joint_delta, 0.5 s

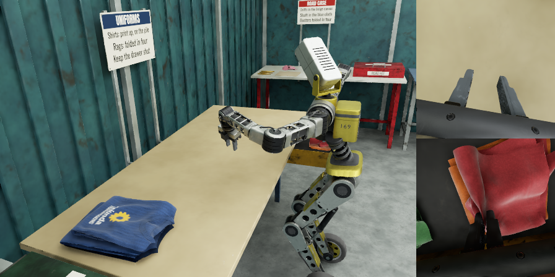R joints 26 115 -101 111 99 -17 -15, 76 -540 713, 0 0 -100, 1 -100 0, 5. L joints 89 67 -80 100 109 -85 -82, 444 276 959, 5 -38 -92, -90 39 -21, 39. Torso joints 346. Base. Camera -108 1711 1620, 40 -84 -37, -91 -41 -5

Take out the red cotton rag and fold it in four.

R545550489506575457405501 B500500500
